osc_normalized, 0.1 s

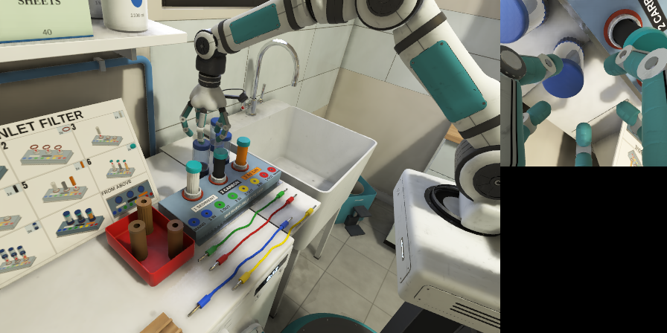R 700 -113 170, 1 1 -100, 37 93 1, 72, tips 0 -44 146, 42 -14 147, 26 36 146, -26 35 146, -42 -14 146. Base. Camera 351 576 599, 23 -79 -57, -92 -36 14

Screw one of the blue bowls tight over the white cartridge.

[0.042, -0.026, -0.045, 0.000, 0.002, 0.102, 0.09, 0.000, 0.000, 0.000, 0.000, 0.000, 0.000, 0.000, 0.000, 0.000, 0.000, 0.000, 0.000, 0.000, 0.000, 0.000, 0.000, 0.000, 0.000]
